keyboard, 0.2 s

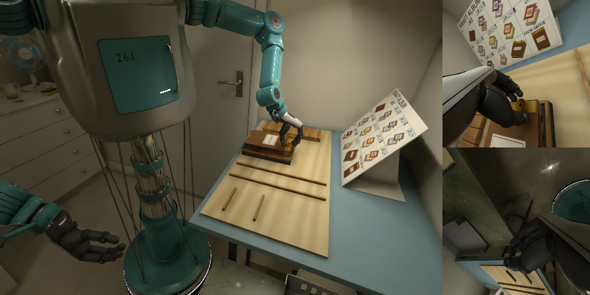R -230 424 294, 100 2 -4, -2 100 4, 24, tips 15 27 124, 21 67 125, 5 66 125. L 271 448 769, 0 100 0, -98 0 -19, 30, tips 15 -24 125, 24 -69 126, 6 -69 125. Base. Camera 540, 0 52 85, 100 1 0

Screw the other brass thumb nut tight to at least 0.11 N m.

L> x11 thumb 0 -6 0 index 0 7 0 middle 0 5 0
